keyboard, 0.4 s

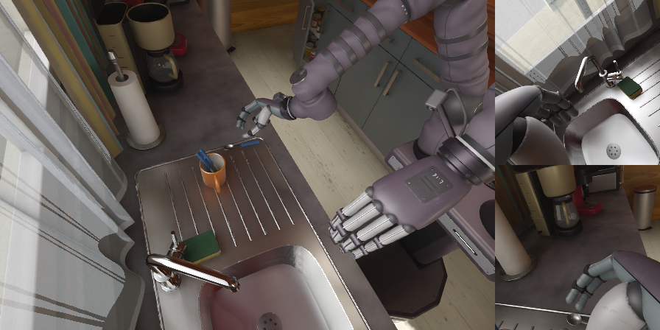R 5 601 560, -65 71 -26, -30 7 95, 30, tips 15 19 140, 24 64 140, 6 65 141, -9 32 70, -22 32 62. L 214 401 180, 0 100 0, 93 0 38, 114, tips 15 24 137, 21 -109 141, 4 -109 141, -13 -110 136, -28 -111 118. Camera 1608, 2 82 58, 100 -3 0

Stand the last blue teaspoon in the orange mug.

R> d25 f29 w27 i6 l15
